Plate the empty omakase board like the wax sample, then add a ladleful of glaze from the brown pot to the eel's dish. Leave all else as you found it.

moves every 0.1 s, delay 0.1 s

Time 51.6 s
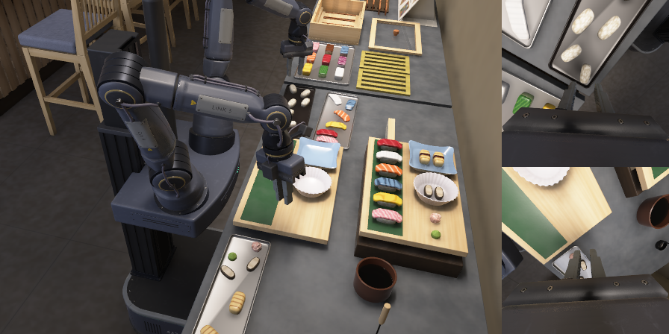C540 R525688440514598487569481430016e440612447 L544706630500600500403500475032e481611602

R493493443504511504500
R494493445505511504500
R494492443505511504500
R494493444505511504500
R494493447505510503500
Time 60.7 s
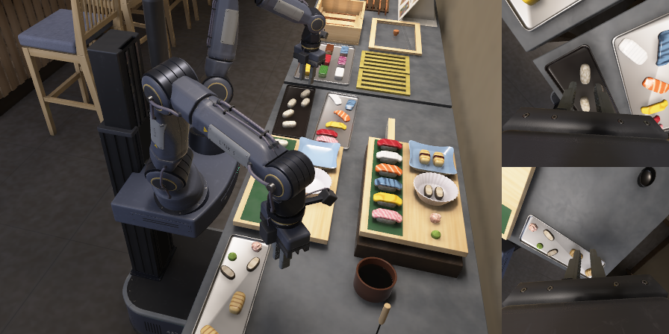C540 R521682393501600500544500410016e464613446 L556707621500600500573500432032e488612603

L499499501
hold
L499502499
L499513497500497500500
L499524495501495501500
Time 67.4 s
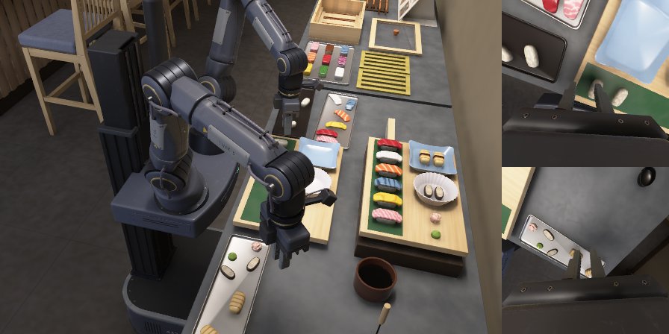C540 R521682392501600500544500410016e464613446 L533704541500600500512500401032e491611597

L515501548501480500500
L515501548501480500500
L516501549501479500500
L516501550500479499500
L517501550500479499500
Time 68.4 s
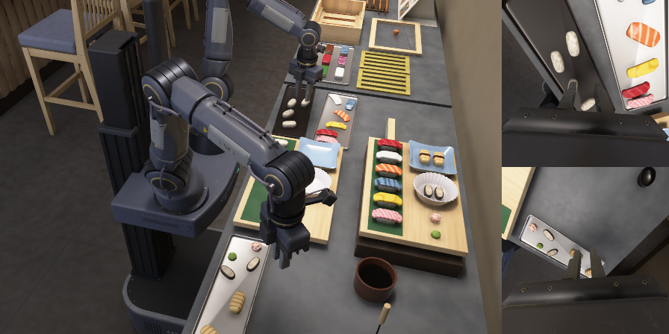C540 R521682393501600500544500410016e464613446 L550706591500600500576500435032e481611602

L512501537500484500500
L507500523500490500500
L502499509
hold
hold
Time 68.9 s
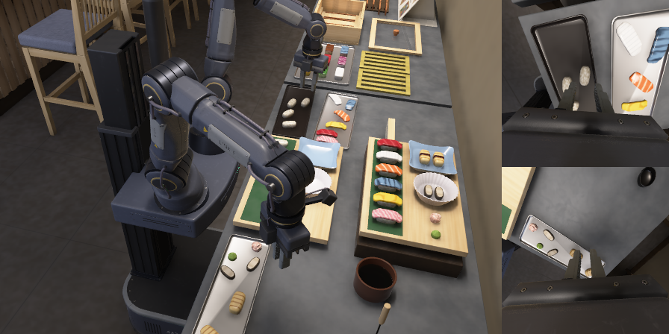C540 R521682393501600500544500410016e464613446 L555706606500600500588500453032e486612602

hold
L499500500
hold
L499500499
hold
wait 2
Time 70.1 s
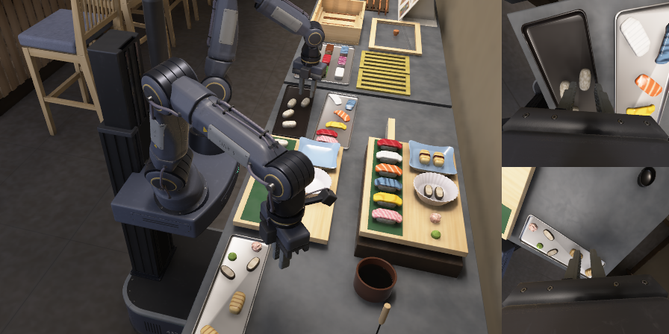C540 R521682393501600500544500410016e464613446 L555714605500600500587500451032e489612602

L499514501
L499508500
hold
hold
L499499501500500500487
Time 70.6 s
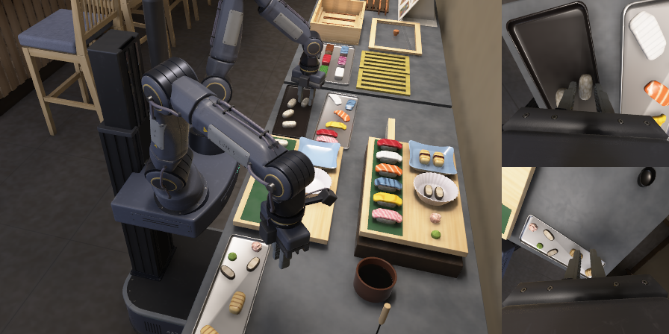C540 R521682393501600500544500410016e463613446 L555721605501600500587500451032e493613602

hold
hold
hold
hold
hold
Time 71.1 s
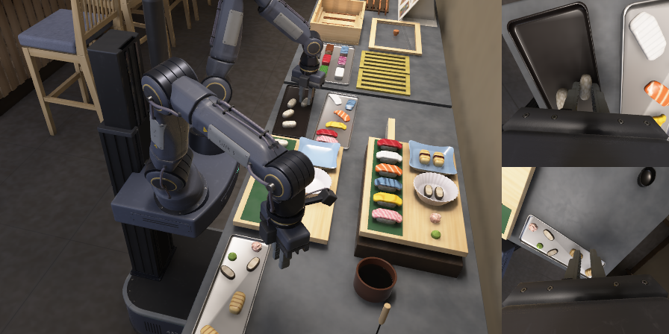C540 R521682393501600500544500410016e463613446 L555721606500600500587500451020e493613602

hold
hold
L499486499500503500500
L498472496500506500500
L494462483500511500500
L489462468500515500500
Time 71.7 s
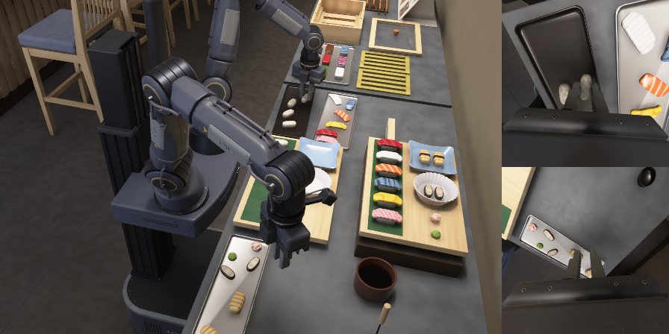C540 R521682393501600500544500410016e464613446 L554714604500600500584500446020e490612602

L485471455501518500500
L482481448500519500500
L481491445500520500500
L481496443500520500500
L481499444500519500500
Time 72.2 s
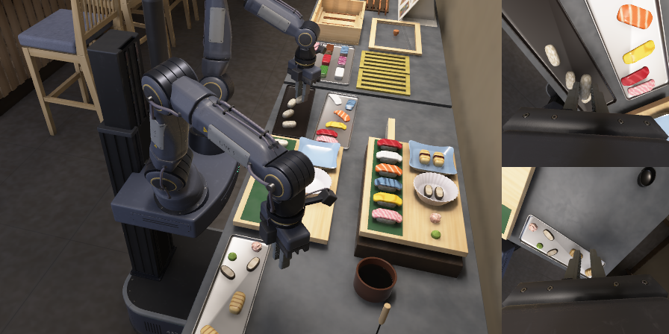C540 R521682393501600500544500410016e464613446 L547703580501600501563500422020e479611603

L480499442499519501500
L480500443499519501500
L480500443499519501500
L480500443499519500500
L481499443499519500500
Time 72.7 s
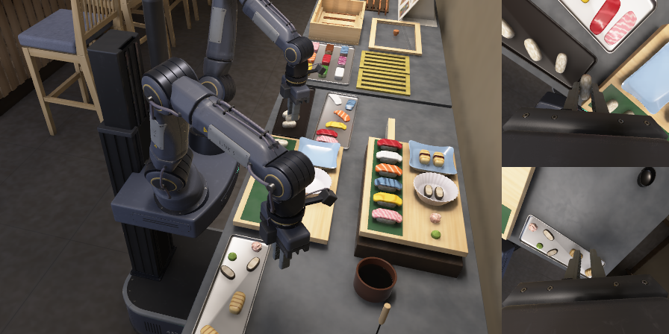C540 R521682393501600500544500410016e464613446 L537703551500600501533501406020e485611601

L481499443499519500500
L481500442499520500500
L481501443499519500500e534504471
L481502444500519500500
L482504446499518500500
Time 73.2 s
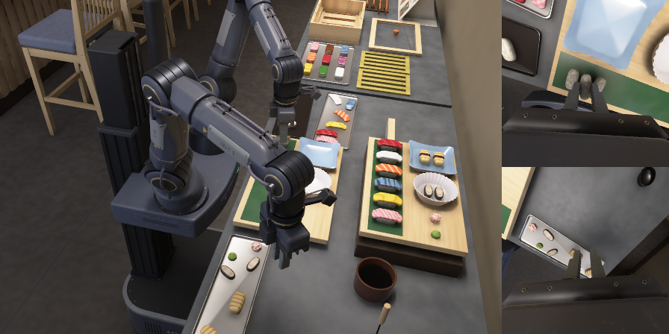C540 R521682392501600500544500410016e463613446 L528703522501600500500500400020e500611589

L484507452499517500500
L487513465499513500500
L492518478499509500500
L496518490
L499514498500502500512
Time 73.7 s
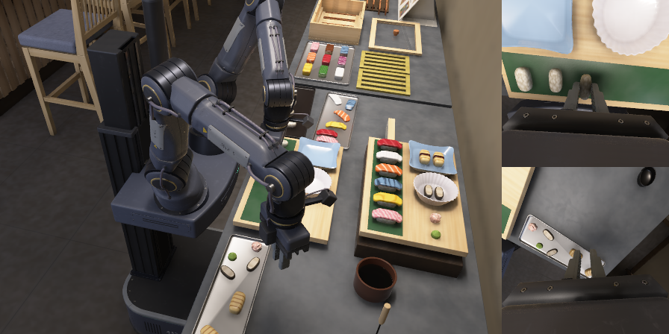C540 R521682392501600500544500410016e463613446 L522710502501600500476500403020e512615572

L499507502500500500500
hold
hold
L500500501
hold
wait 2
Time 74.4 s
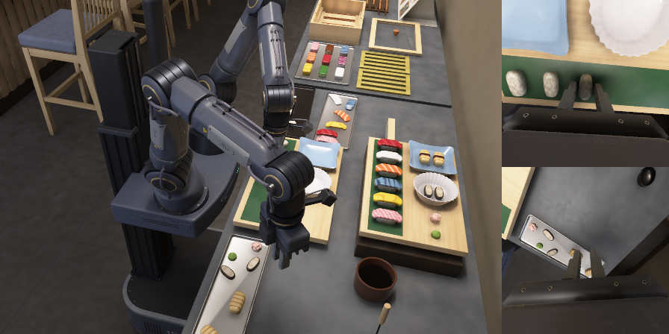C540 R521682392501600500544500410016e463613446 L522713502500600500476500403032e513616570

hold
hold
L500499502
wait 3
L500487507500497500500
L502476516500493500500
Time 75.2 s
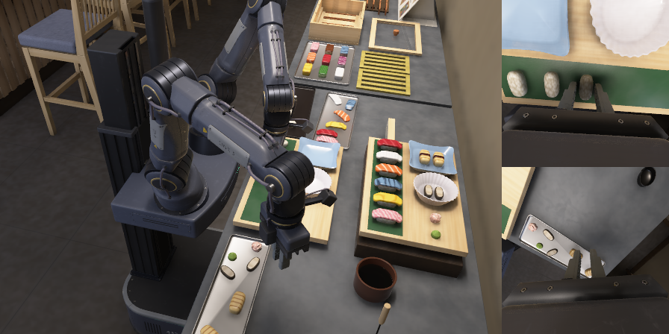C540 R521682392501600500544500410016e463613446 L522712502500600500476500403032e513616570

L505476532499488500500
L508485547500483500500
L511492556500480500500
L511496557500479500500
L510499556500479500500
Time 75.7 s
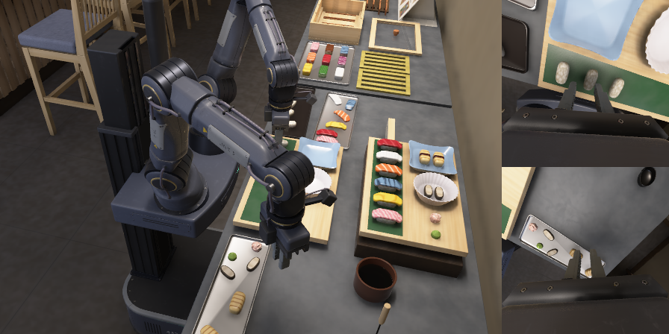C540 R521682392501600500544500410016e463613446 L526704523500600499503499400032e502612587

L510499555501480500500
L511499557501480500500
L511499556500480500500
L510500556500479500500
L511500557501479500500
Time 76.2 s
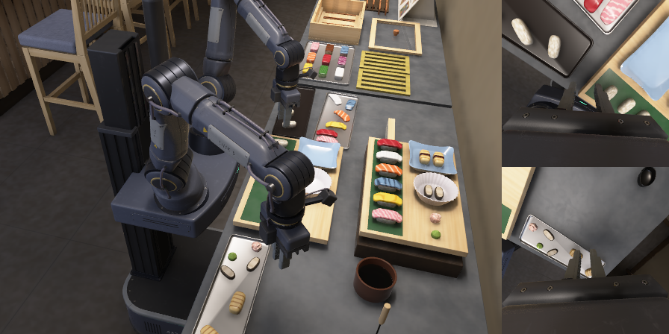C540 R521682392501600500544500410016e464613446 L531704551500600499539499408032e484611601

L511501556501480500500
L511501557501480500500
L510502557501479500500
L510503556501480500500
L511505556500480500500
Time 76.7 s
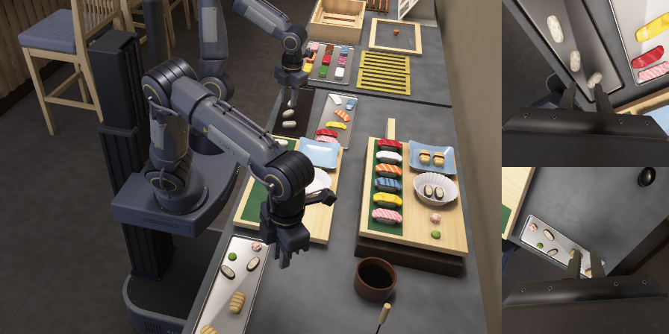C540 R521682393501600500544500410016e464613446 L537705579500600500569500428032e471612604

L511505554500480499500
L510506548501482499500
L507505539501486500500
L504503525501491500500
hold
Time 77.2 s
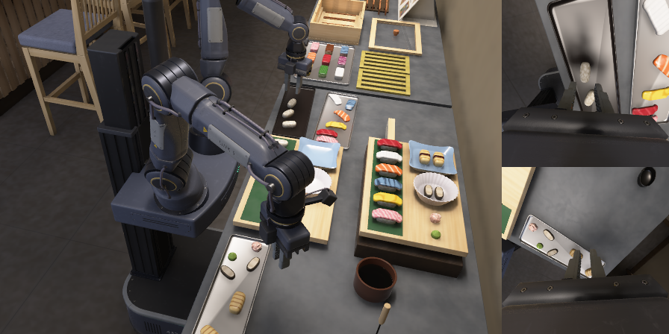C540 R521682393501600500544500410016e464613446 L541707603500600500588500452032e472611602

hold
hold
hold
hold
L500500499
hold
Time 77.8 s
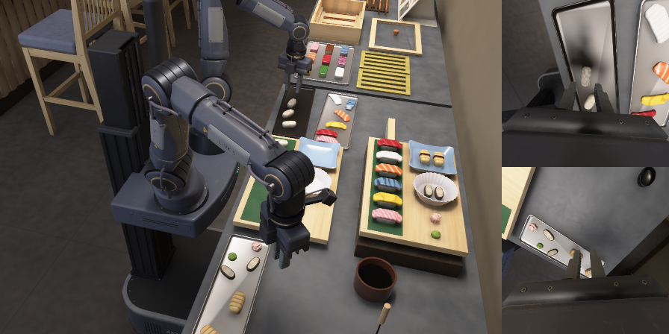C540 R521682393501600500544500410016e464613446 L542707604500600500588500453032e473611602

hold
L499499500
hold
L499502500
L499513500500498500500
L499524500500496500500
L499529501
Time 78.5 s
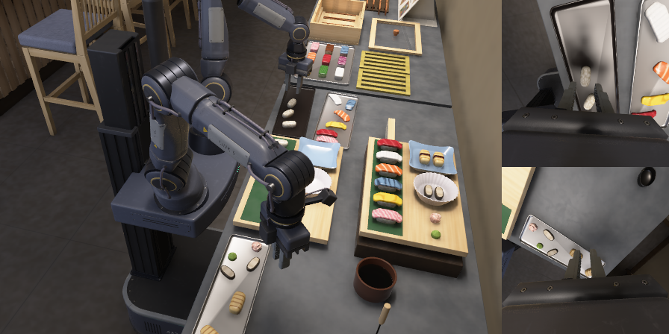C540 R521682393501600500544500410016e464613446 L542709604500600500589500453032e474611602

L499526501
L499521501500499500500
L499515500
L499508500
hold
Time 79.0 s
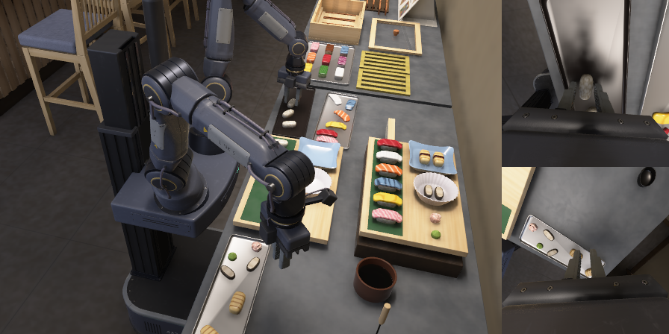C540 R521682393501600500544500410016e464613446 L542722604500600500590500457032e483611602

hold
L499499500500500500487
hold
hold
hold
hold
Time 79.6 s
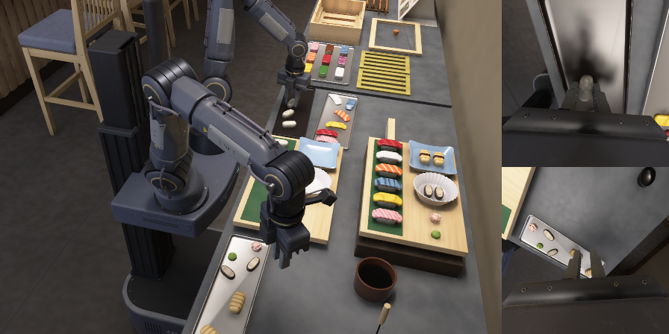C540 R521682393501600500544500410016e464613446 L542722604500600500590500457023e484611602

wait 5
L499500501
hold
hold
L499486500500502500500
L498473497500505500500
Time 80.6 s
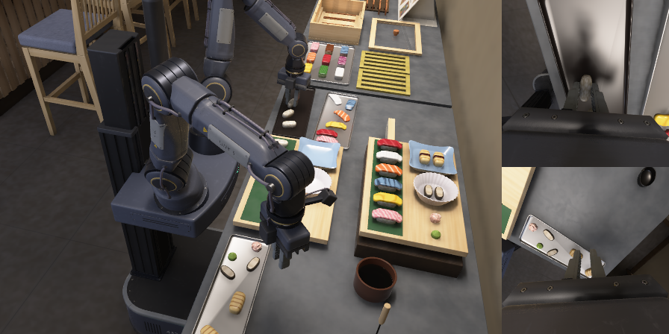C540 R521682393501600500544500410016e464613446 L542722604500600500590500456020e484611602

L496464484500510499500
L493463468499515500500
L490470455500518500500
L488481447500519500500
L486491443500519500500
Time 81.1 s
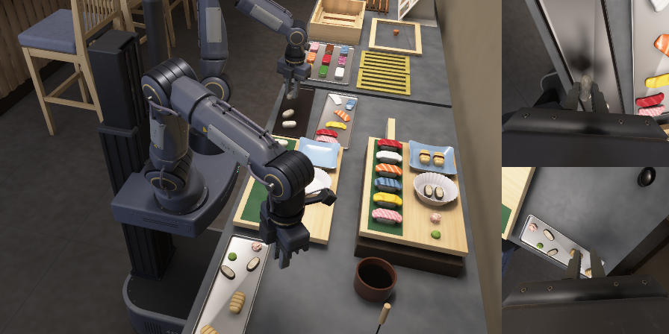C540 R521682393501600500544500410016e464613446 L540707593500600500580500440020e471611603

L487495442499518500500
L487498442499518501500
L487500442499518501500
L487501442499518500500
L487500441499518500500
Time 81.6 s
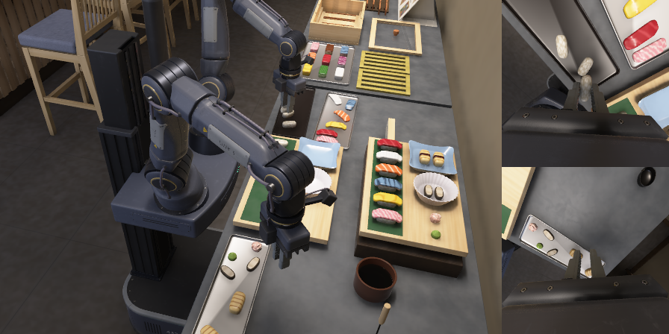C540 R521682393501600500544500410016e464613446 L533704564500600501557500418020e476611604

L487500441499519500500
L487500442499518500500
L488500442499518500500
L488500442499518500500
L488500443499518500500
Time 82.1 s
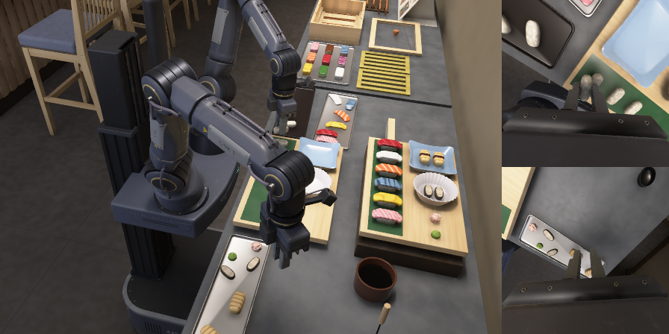C540 R521682393501600500544500410016e464613446 L527704534500600500527500404020e493611595

L487500442500519500500
L487501442500518500500
L487502443499518500500
L488504446499517500500
L490507453499516500500e521514458
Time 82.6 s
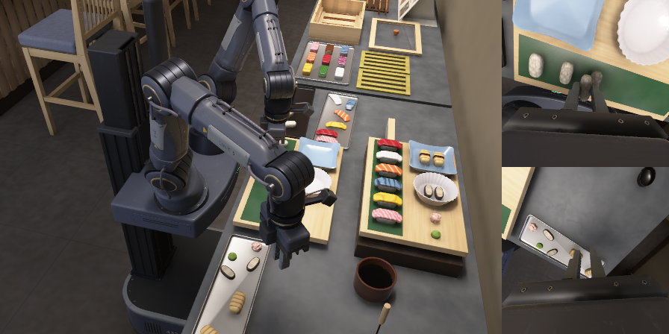C540 R521682392501600500544500410016e463613446 L521705504500600501495501400020e510614574

L492513465499512500500e518513467
L495518478499509500500
L497518491
L498514498499501500512
L499507502
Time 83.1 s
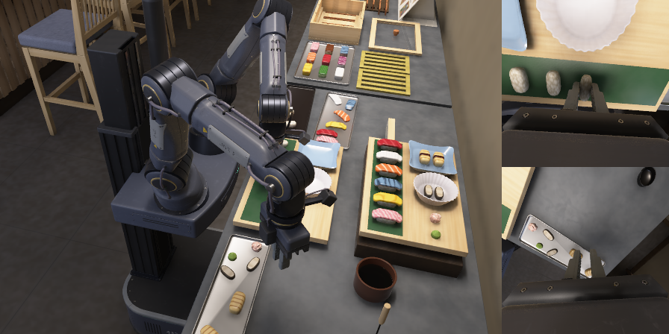C540 R521682392501600500544500410016e463613446 L518712487500600500476500403020e517619558

L500502502500500500500
hold
hold
L499500501
hold
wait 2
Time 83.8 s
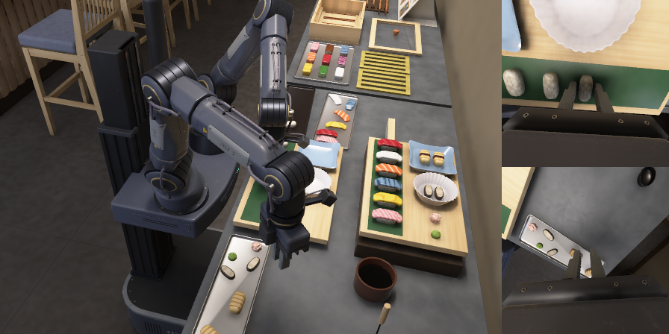C540 R521682392501600500544500410016e463613446 L518714488500600500476500403032e518620558

L500486503500499500500
L501473509500497500500
L505473526499492500500
L508482544500487500500
L510491554500485500500
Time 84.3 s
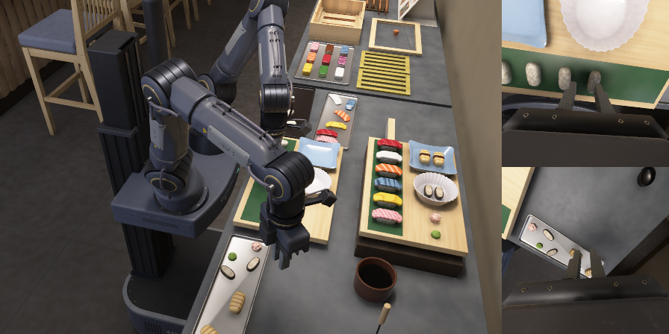C540 R521682392501600500544500410016e463613446 L519706494500600500483500401032e515617564

L511495557500484500500
L511498556500484500500
L510498556501484500500
L510499556501484500500
R499499501500500500500 L510500556500484500500
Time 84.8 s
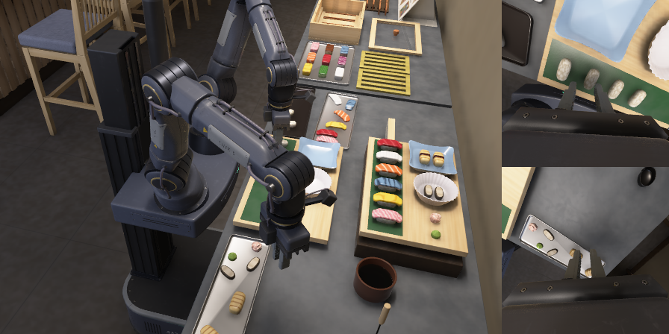C540 R521682392501600500544500410016e464613446 L525704522500600500512500401032e501612587

L511500558500484500500
L511500558501484500500
L511500556501484500500
L511501555501484500500
L511502556500484500500
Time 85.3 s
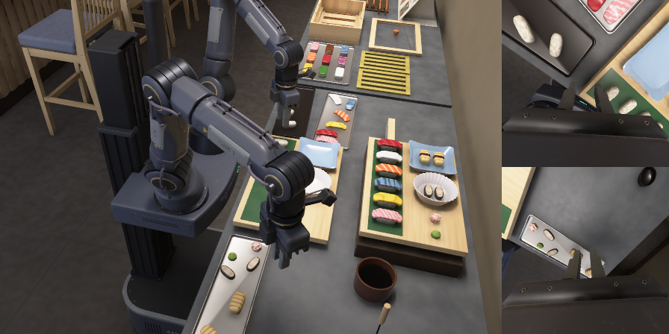C540 R521682392501600500544500410016e464613446 L531704551500600499539500408032e483611601

L511503556501485499500
L511504555501485499500
L510505553501485500500
L509506545500487500500
L508505538501489500500
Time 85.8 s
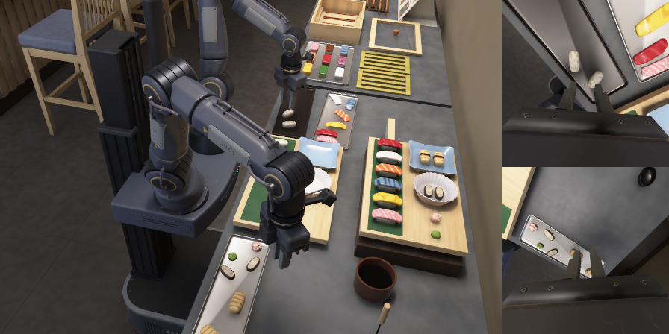C540 R521682393501600500544500410016e464613446 L536706579500600499563500422032e471611604

L504503523
L501501509
hold
hold
L499512499500498499500
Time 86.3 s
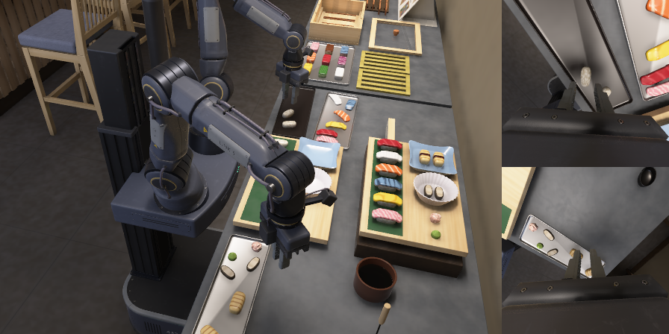C540 R521682393500600500544500410016e464613446 L538708587500600500568500427032e471611603

L499525499500497499500
L498531500
L499527501500499500500
L499521500
L499515500
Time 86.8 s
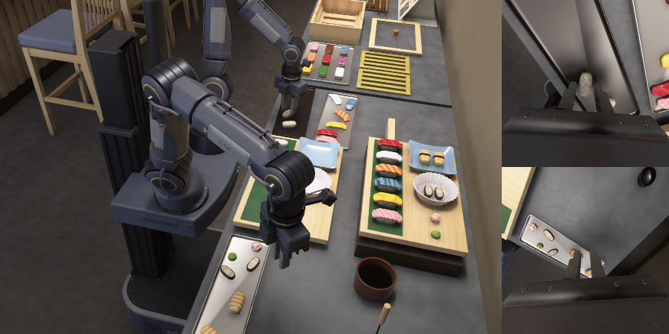C540 R521682393501600500544500410016e464613446 L538719586500600500570500429032e478611602

L499508500
hold
hold
L499499501500500500487
hold
hold
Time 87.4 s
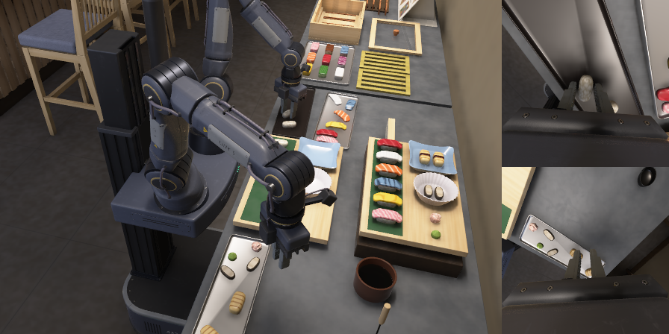C540 R521682393501600500544500410016e464613446 L538722586500600500570500429032e482611602

hold
hold
hold
hold
hold
L499487499500502500500
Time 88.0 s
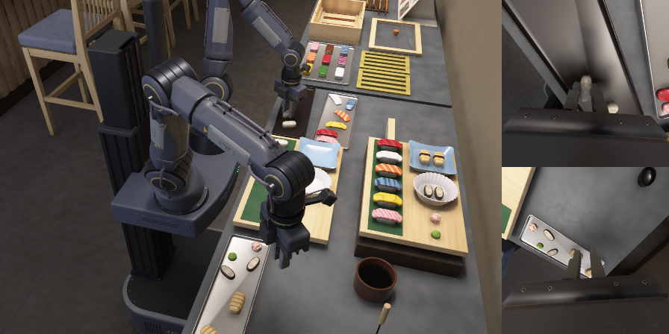C540 R521682393500600500544500410016e464613446 L538722586500600500570500429020e482611602

L498473496500504500500
L496464484500507500500
L493464471500511500500
L491471458500513500500
L488481449499514500500
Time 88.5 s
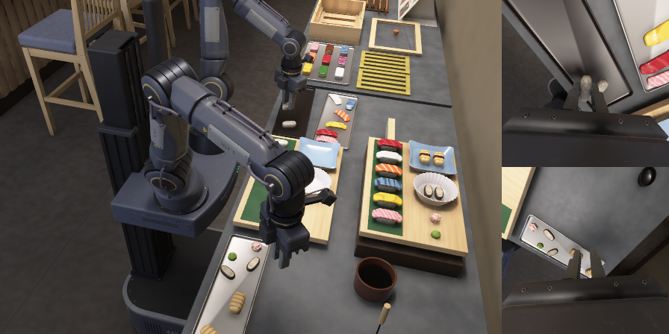C540 R521682393500600500544500410016e464613446 L536708578500600501561500421020e473611603

L487490444499514500500
L487495444500514500500
L488498444500513500500
L488500443499513501500
L488500442499514501500
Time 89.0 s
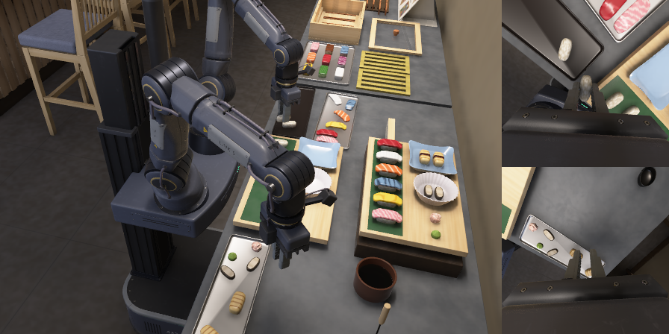C540 R521682393501600500544500410016e464613446 L530704550501600501540500408020e481611602

L487500444499514500500
L487500444499513500500
R499499501 L487500443499513500500
L488500443499514500500
L488500444499514500500
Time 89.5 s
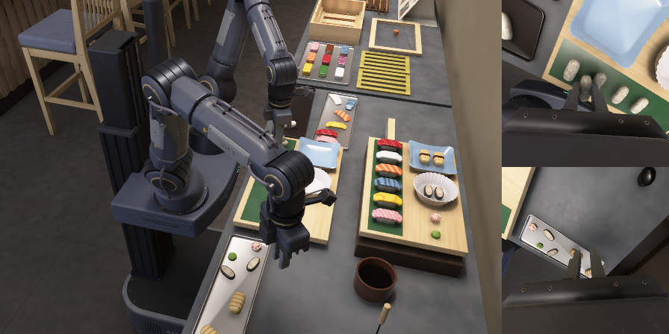C540 R521682392501600500544500410016e464613446 L524704520500600500517500402020e500611589

L488500444499514500500e530510457
L487500444499514500500
L487501443499514500500
L488502445500513500500
L489505448500513500500
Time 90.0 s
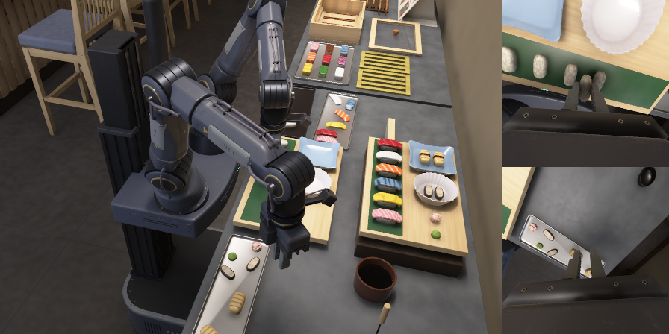C540 R521682392501600500544500410016e464613446 L518705491500600500493500400020e513616567

L490507455499511500500
L492513467499509499500
L495517481499506499500
L498517492
L499514498499501500512
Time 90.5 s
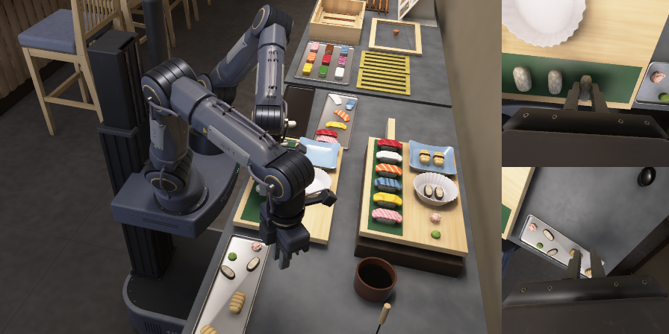C540 R521682392501600500544500410016e463613446 L515711473501600500477500403020e517623547

L499508501
hold
hold
hold
hold
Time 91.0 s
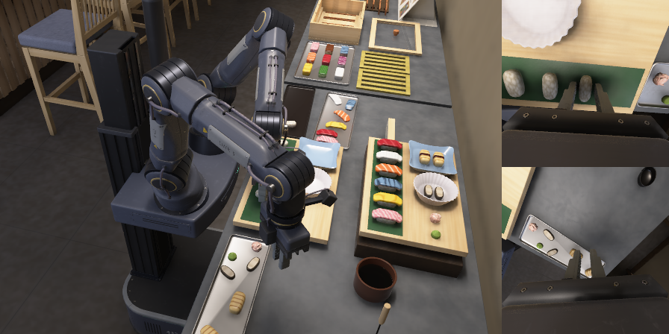C540 R521682392501600500544500410016e463613446 L514714473500600500476500403032e518624545

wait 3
L500486503
L502474509500499500500e499494515
L505473525500497500500
L510482543500494500500
L512490553500493500500
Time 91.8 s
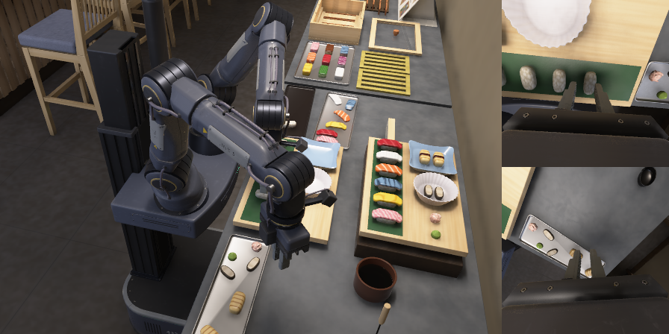C540 R521682392501600500544500410016e463613446 L516707477500600500478500402032e517622551

L512495556500493500500
L513497556500494500500
L513498555501494501500
L513499556501493501500
L512500555500493500500
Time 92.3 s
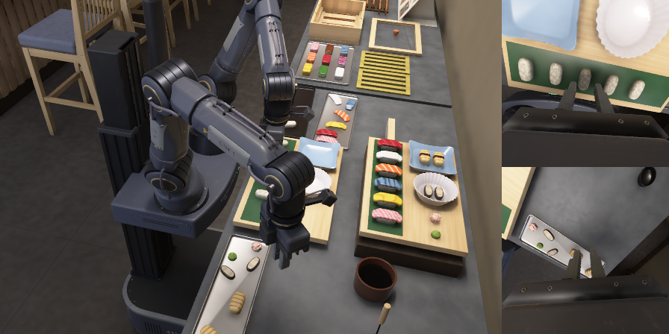C540 R521682392501600500544500410016e464613446 L522704504500600499490499401032e510614576

L513500556500493499500
L513500557501494500500
L513500556501494500500
L513501556501493500500
L513502554500493500500
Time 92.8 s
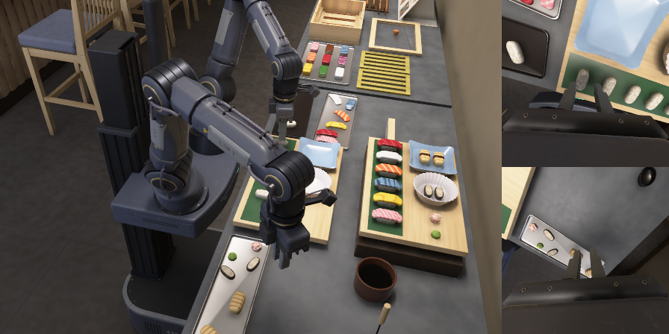C540 R521682392500600500544500410016e464613446 L529704533500600500501500400032e495612595

L513503556500493500500
L512504553500494500500
L511505551501494500500
L511506545501495500500
L509505538501496500500
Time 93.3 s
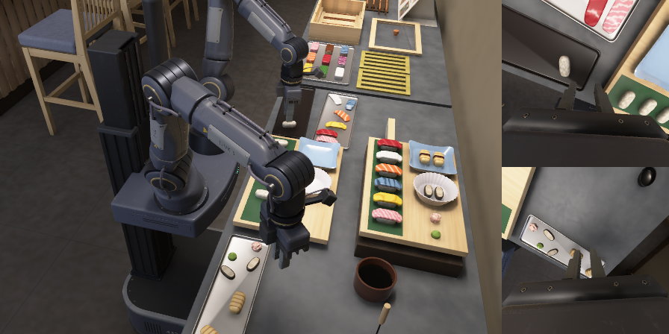C540 R521682393501600500544500410016e464613446 L535706560500600499513499401032e480611602

L505503522
L501501509
hold
L499499500500499499500
L499499500
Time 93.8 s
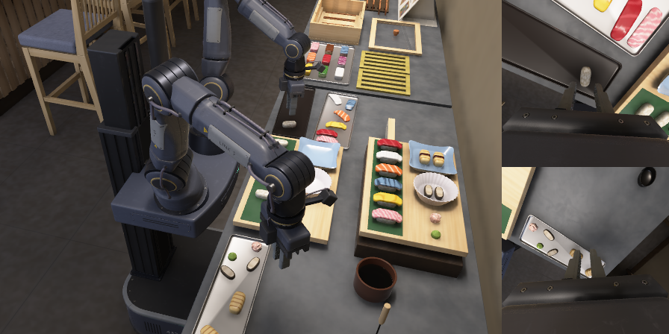C540 R521682393500600500544500410016e464613446 L538708570500600500516500401032e478611603

L499499500500500500500
hold
hold
L499513501
L499526501500501500500
